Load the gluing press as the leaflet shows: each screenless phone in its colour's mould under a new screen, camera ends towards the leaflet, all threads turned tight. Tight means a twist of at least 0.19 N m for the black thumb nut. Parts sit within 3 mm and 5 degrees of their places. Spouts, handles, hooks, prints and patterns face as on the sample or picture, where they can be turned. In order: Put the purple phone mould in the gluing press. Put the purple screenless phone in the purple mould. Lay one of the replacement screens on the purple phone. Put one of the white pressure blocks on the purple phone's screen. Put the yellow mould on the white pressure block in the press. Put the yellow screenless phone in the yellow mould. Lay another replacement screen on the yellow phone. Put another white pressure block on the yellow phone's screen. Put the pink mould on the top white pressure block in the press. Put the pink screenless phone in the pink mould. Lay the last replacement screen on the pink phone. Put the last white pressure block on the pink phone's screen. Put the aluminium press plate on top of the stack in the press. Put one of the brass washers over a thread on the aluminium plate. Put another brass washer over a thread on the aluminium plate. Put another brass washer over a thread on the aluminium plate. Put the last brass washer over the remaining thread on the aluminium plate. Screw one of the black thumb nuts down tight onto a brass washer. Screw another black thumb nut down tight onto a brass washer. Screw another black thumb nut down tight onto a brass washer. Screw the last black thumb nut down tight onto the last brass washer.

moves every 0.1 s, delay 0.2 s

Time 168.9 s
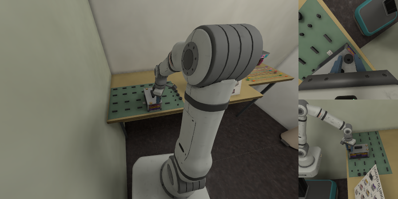C545 R516628373500600500464500407034e528518296

R500499500
hold
hold
hold
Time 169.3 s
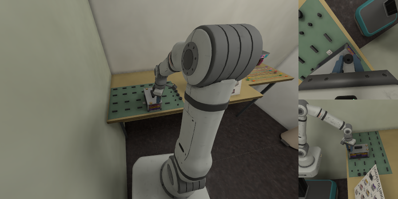C545 R516629373500600500464500407026e528518296

hold
R500498501500523500500
R500498501500545500500
R500499501500549500500
R500499501500540500500
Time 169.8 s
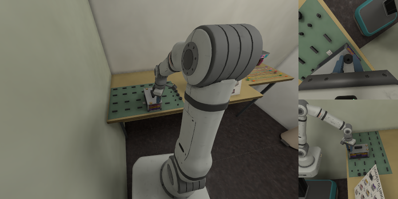C545 R516628373500600500441500420027e527518296

R500499501500524500500
hold
hold
hold
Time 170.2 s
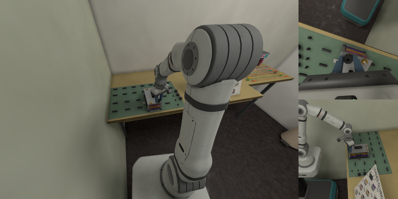C545 R516628373500600500416500445027e528518296

R500499501500502500510
R500499501500501500508
hold
hold
hold
